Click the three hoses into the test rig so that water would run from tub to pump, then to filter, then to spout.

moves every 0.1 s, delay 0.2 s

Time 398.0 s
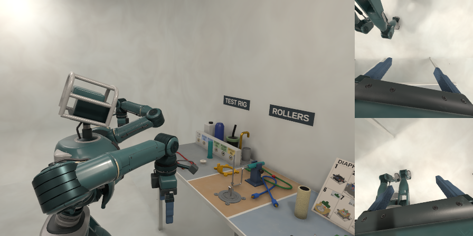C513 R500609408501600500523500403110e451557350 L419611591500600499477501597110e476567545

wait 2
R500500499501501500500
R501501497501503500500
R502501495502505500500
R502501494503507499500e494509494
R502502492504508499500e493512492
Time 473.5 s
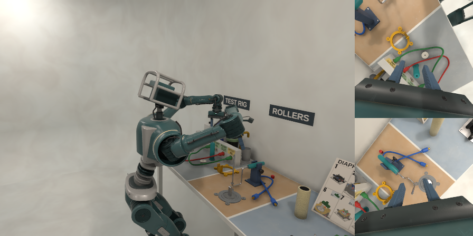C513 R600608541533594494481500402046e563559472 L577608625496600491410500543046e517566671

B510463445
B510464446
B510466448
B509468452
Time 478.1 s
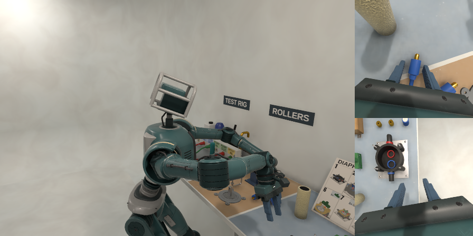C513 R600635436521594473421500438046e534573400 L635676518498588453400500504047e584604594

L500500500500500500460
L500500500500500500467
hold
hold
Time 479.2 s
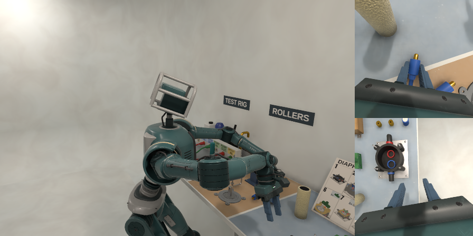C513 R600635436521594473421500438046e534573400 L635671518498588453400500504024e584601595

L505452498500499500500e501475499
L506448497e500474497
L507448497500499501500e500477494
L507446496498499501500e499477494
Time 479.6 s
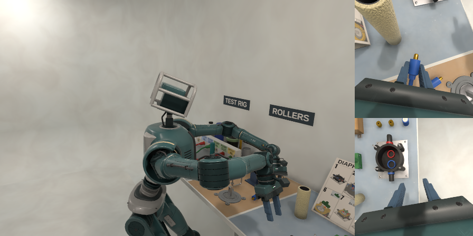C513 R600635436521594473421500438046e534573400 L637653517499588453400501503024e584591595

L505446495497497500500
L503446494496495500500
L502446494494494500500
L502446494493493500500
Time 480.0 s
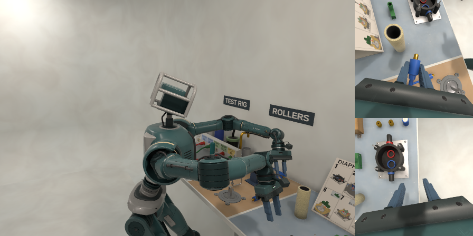C513 R600635436521594473421500438046e534573400 L639630516500587451400500500024e583581594

L502446494493492500500
L501446493493493499500
L501446493493493499500
L501446493492492499500e493478497
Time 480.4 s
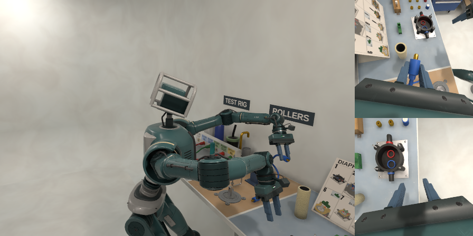C513 R600635436521594473421500438046e534573400 L640606513506582443401500489024e581573594

L501447492492491499500e492478497
L499450491491490498500e492480500
L498453490491488497500
L496456490490487497500
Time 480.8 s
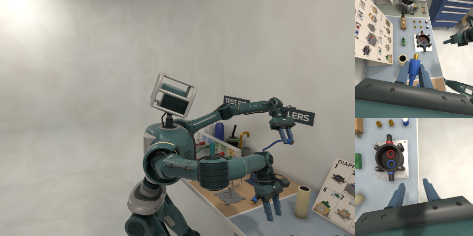C513 R600635436521594473421500438046e534573400 L641583510515575435403500477024e577564593

L495457490489486496500
L495458490489485495500
L495459490490485495500
L494459489491485495500
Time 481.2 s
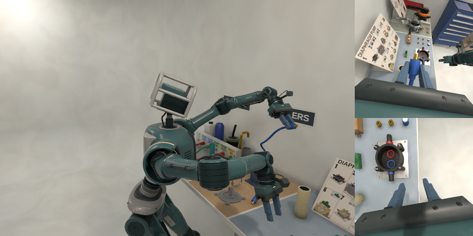C513 R600635436521594473421500438046e534573400 L639564505533563430410500457024e572556596

L494458490491485494500
L495457490491485493500
L495458491491486493500e479473491
L493459489492485493500
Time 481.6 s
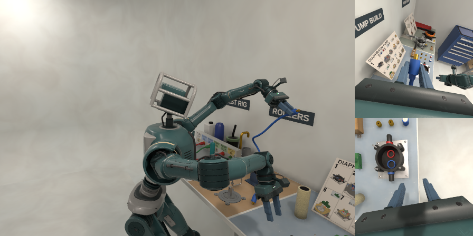C513 R600635436521594473421500438046e534573400 L637546501554550432421500438024e566546595

L491460487493484493500
L489463484494484493500
L487465483494484493500
L486465482495483493500
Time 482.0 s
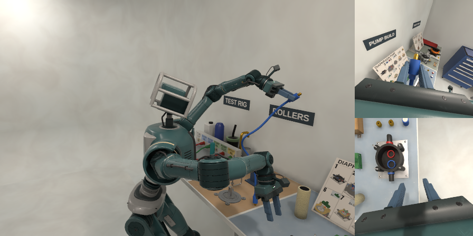C513 R600635436521594473421500438046e534573400 L634529495573536442438500422024e555534586

L486468483496483494500
L488480490498484497500
L490495500500485500500
L493515513501487505500
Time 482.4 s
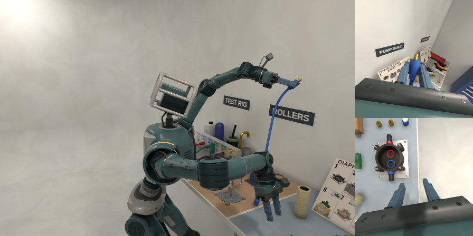C513 R600635436521594473421500438046e534573400 L629516488588525460459500409024e544527571

L495531522503488509500e499499509
L497540528503489511500e505501516
R501500502 L498544530503489513500e509504518
R501500508 L497543532502490514500e509504518
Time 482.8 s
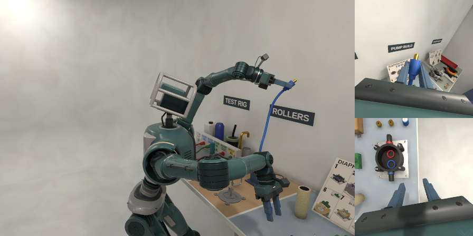C513 R600635436521594473421500438046e534573400 L626524494592533479477500403024e542526572

R502500514500501500500 L498541533502490514500
R503500521 L499541535502490514500
R504500525500501500500 L500540535501490514500
R505500528500501500500 L500539536500490515500
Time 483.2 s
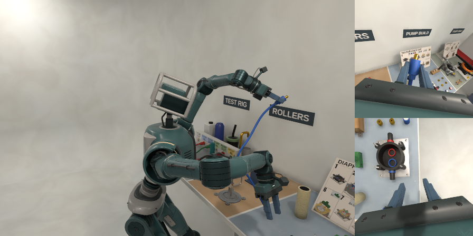C513 R600635440521594473421500439046e538572403 L624542508586551494493500400024e545528580

R505500528 L500538536500490515500
R504500528500501500500 L500538535500490514500
R504500528 L499538535499490514500
R505500528500501500500 L499538535498490514500
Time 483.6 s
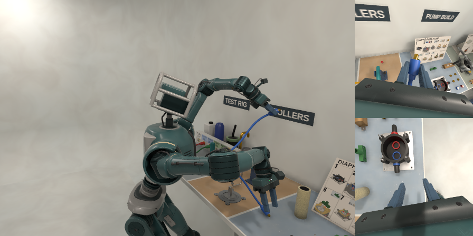C513 R602635452520594473420500440046e546570411 L624559524573568506508500400024e549531589

R505500528 L499538535498490514500e507509519
R504500527500501499500 L499536534498491514500e506510518
R504500525 L499533530497492512500e510515520
R503500519 L499526523498493509500e513517518
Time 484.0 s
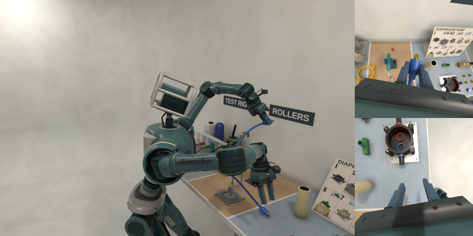C513 R604635466520594472419500442046e553569419 L623577541554583514524500403024e552535597

R502500512 L500516515499495506500e510512512
R500500505 L499507506e504505505
R500500501
L500500500500500501500
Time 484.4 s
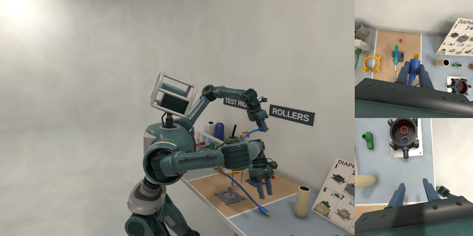C513 R605635472520594472419500442046e556569424 L623585548545588515531500405024e556540603

hold
R500500500500501500500 L500500500
hold
hold
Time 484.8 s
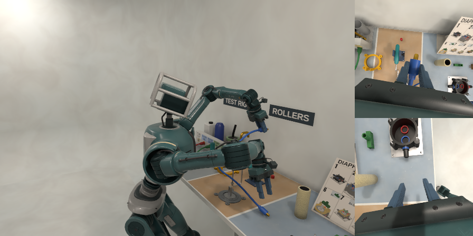C513 R605635472520594472418500442046e556569424 L623585548544588515531500405024e556540603

hold
hold
R503505507502499502500
R506511517505499504500
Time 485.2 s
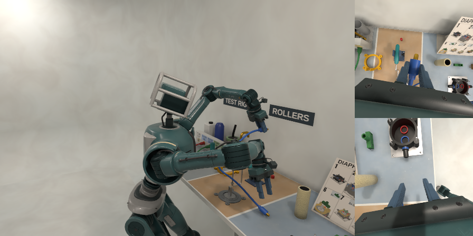C513 R605635472520594472418500442046e556569424 L623585548544588515531500405024e556540603

R510520529509498506500
R513527539512497508500e518519522
R515531544513497509500
R515529542512498509500
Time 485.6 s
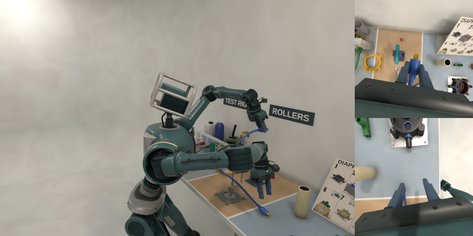C513 R609643483512598484420500440046e562575431 L623585548544588515531501405024e556540603

R511522533510498507500
R507514521507499504500
R503507510
R501503504501499500500
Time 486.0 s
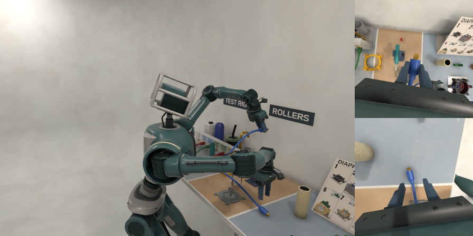C513 R613653498501600498421500438046e567585440 L623585548544588515531500405024e556540603

hold
hold
hold
hold
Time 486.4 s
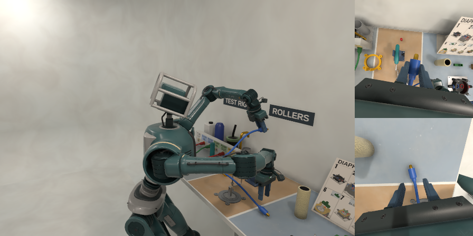C513 R614654499501600499422500437046e568586441 L623585548544588515531500405024e556540603

R501507500501500500500
R502517500501499501500
R503527499502498502500
R503532500502497502500
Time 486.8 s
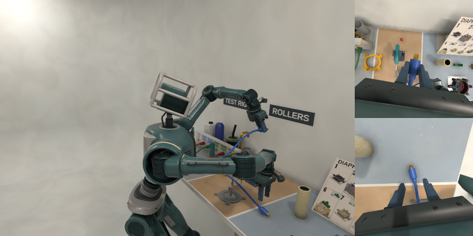C513 R614657498500600500422500437046e568588441 L623585548544588515531500405024e556540603

R502529500502498501500
R501523500
R500516500
R500510501
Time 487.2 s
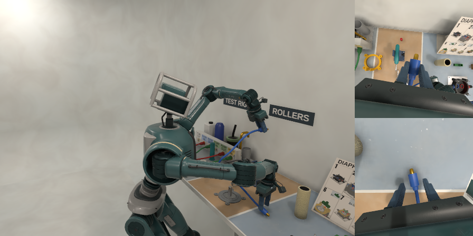C513 R615669498498600503424500435046e569595442 L623585548544588515531500405024e556540603

R500505500
hold
R500500500
R500499500500500500460
